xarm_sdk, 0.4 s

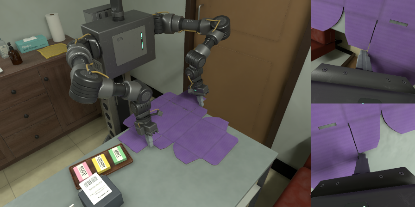R 507 -218 795, 28 -4 -96, 96 5 28, 0. L 483 198 791, 27 7 -96, -96 -5 -27, 0. Base. Camera 1094 -676 1609, -60 52 -61, 68 73 -5
right.set_servo_cartesian([506.6, -218.0, 794.6, 163.8, 3.2, 92.1])
right.set_gripper_position(0)
left.set_servo_cartesian([483.3, 197.9, 790.7, -164.0, 2.9, -86.1])
left.set_gripper_position(0)
base.move(0.0, 0.0, 0.0)

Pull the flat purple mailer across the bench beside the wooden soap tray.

right.set_servo_cartesian([466.6, -211.3, 793.4, 163.9, 3.0, 89.8])
left.set_servo_cartesian([462.7, 197.5, 790.7, -164.0, 2.9, -88.5])
